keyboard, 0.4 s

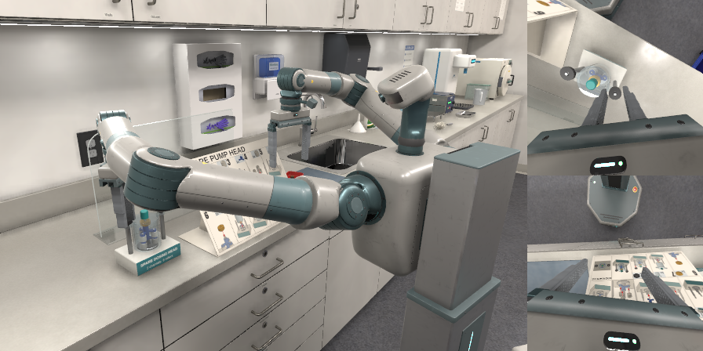R 86 379 1219, 0 100 0, -79 0 -61, 128. L -369 464 944, 0 100 0, -13 0 -99, 37. Base. Camera 615, 0 34 94, 100 0 0

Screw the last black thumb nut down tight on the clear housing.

L> q45
